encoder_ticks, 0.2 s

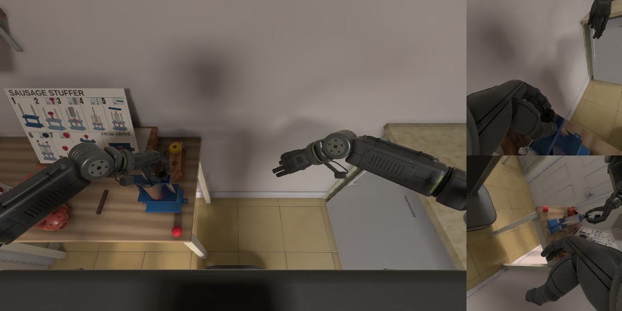R joints 46 57 -75 102 90 -45 -85, 450 -181 193, 37 2 -93, -31 95 -10, 60, tips 13 3 104, 20 75 106, 5 76 105, -9 34 55, -18 33 50. L joints 5 62 -27 119 64 -48 9, 409 218 237, -13 -22 -97, -86 50 0, 21, tips 13 -21 105, 20 -55 105, 5 -55 106, -9 -36 47, -18 -35 43. Torso joints 933. Base. Head 0 57. Camera 123 0 790, 54 0 -84, 0 -100 0
2576,2698,1198,3208,3075,1535,1080,60,13,3,104,20,75,106,5,76,105,-9,34,55,-18,33,50,2104,2750,1739,3400,2780,1497,2149,21,13,-21,105,20,-55,105,5,-55,106,-9,-36,47,-18,-35,43,933,0,0,2048,2048,2699

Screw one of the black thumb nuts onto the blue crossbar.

2576,2698,1198,3209,3075,1535,1080,60,13,3,105,20,75,106,5,77,105,-9,34,54,-18,33,50,2103,2743,1733,3392,2768,1498,2146,6,14,-35,101,19,-50,104,5,-46,102,-9,-36,47,-18,-35,43,933,0,0,2048,2048,2699
